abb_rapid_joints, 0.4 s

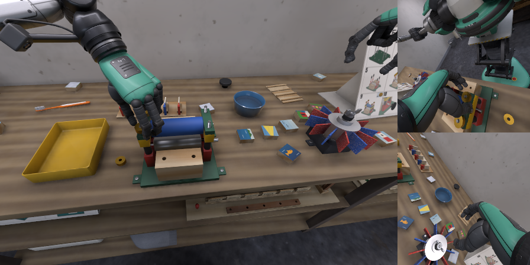R joints 116 83 -77 88 103 -83 -18, 498 -454 243, 0 0 -100, 91 42 0, 57, tips 15 11 125, 24 82 126, 6 83 126, -10 40 66, -21 40 59. L joints 114 40 -94 94 138 -88 -80, 427 76 152, 0 1 -100, 70 71 0, 40, tips 15 -19 125, 24 -74 126, 6 -75 125, -10 -40 66, -22 -39 59. Torso joints 203. Base. Head -7 36. Camera 162 -10 393, 69 -10 -71, -12 -99 2
T_ROB_R: MoveAbsJ [115.8,83.1,-77.2,87.6,102.9,-83.1,-17.6], vmax, fine, tool0;
T_ROB_R: g_MoveTo 57.0;
T_ROB_R: Set_thumb [15.2,10.8,124.6];
T_ROB_R: Set_index [23.7,82.4,125.6];
T_ROB_R: Set_middle [6.3,83.2,125.5];
T_ROB_R: Set_ring [-10.0,40.3,66.0];
T_ROB_R: Set_little [-21.2,39.6,59.2];
T_ROB_L: MoveAbsJ [114.3,39.9,-93.9,93.9,137.6,-88.3,-79.6], vmax, fine, tool0;
T_ROB_L: g_MoveTo 39.9;
T_ROB_L: Set_thumb [14.9,-19.5,124.5];
T_ROB_L: Set_index [24.1,-74.2,125.8];
T_ROB_L: Set_middle [6.2,-74.6,125.4];
T_ROB_L: Set_ring [-9.8,-40.3,65.8];
T_ROB_L: Set_little [-21.6,-38.7,59.5];
Set_torso [203.5];
Set_base [0.0,0.0,0.0];
Set_head [-7.0,35.6];

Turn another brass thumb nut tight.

T_ROB_R: MoveAbsJ [115.8,83.4,-77.3,87.9,103.0,-83.1,-17.6], vmax, fine, tool0;
T_ROB_R: g_MoveTo 57.1;
T_ROB_R: Set_thumb [15.2,10.3,124.6];
T_ROB_R: Set_middle [6.3,83.4,125.5];
T_ROB_R: Set_ring [-10.0,40.3,65.5];
T_ROB_R: Set_little [-20.9,39.6,59.2];
T_ROB_L: MoveAbsJ [113.8,36.5,-93.0,95.2,137.3,-85.2,-76.0], vmax, fine, tool0;
T_ROB_L: g_MoveTo 32.5;
T_ROB_L: Set_thumb [15.1,-19.3,124.6];
T_ROB_L: Set_index [24.1,-74.8,125.6];
T_ROB_L: Set_middle [6.4,-74.8,125.3];
T_ROB_L: Set_ring [-9.9,-40.3,65.9];
T_ROB_L: Set_little [-21.4,-38.7,59.5];
Set_base [-0.1,0.0,0.0];
Set_head [-7.1,35.6];
